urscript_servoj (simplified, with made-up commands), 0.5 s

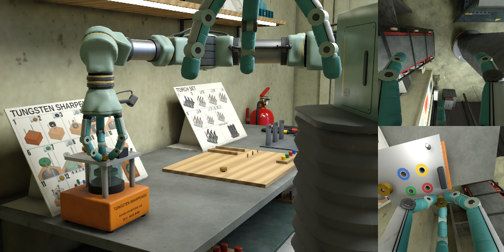R joints 90 16 -88 61 -128 112 80, 623 -116 178, 0 0 -100, -31 95 0, 18, tips 0 -17 146, 17 5 146, -12 11 145. L joints -10 125 28 117 -86 105 -86, 346 359 387, 0 0 -100, 0 -100 0, 142, tips 0 82 147, 71 -41 147, -71 -41 147. Torso joints 444. Base. Camera 411 849 397, 2 -99 -16, -100 -2 0
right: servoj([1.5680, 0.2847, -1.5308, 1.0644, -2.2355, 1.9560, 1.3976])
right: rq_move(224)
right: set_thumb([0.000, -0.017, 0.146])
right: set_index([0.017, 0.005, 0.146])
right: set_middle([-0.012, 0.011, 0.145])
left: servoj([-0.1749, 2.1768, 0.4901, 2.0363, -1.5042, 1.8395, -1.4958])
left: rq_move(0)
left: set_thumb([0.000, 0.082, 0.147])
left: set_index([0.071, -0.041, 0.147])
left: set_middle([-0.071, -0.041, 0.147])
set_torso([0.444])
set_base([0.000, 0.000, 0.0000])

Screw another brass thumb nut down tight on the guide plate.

right: servoj([1.5374, 0.2753, -1.4603, 1.0407, -2.3174, 2.0045, 1.9578])
right: rq_move(250)
right: set_thumb([0.000, 0.001, 0.137])
right: set_index([-0.011, 0.002, 0.131])
right: set_middle([0.004, -0.009, 0.132])
left: servoj([-0.1781, 2.1771, 0.4896, 2.0331, -1.5045, 1.8384, -1.4980])
